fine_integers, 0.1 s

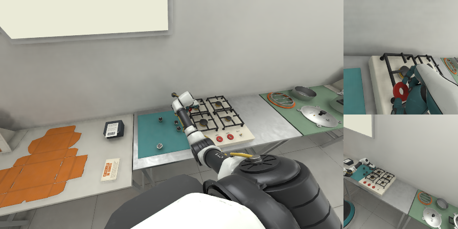R 548 -421 120, 0 -1 -100, 50 -86 1, 21, tips 17 22 107, 17 71 107, 6 45 62, -10 43 56, -22 42 51. Base. Head -26 49. Camera 62 -39 760, 59 -28 -75, -44 -90 0
54767,-42131,11990,30256,8198,-79,2146,1710,2162,10657,1681,7095,10718,625,4520,6235,-998,4324,5576,-2183,4187,5076,0,0,0,-4506,8511

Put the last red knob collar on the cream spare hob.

54374,-42316,12094,30338,7936,-91,598,1722,2927,10390,1785,6319,10463,628,4443,6285,-1010,4351,5557,-2145,4187,5074,-2,-4,2,-4500,8510
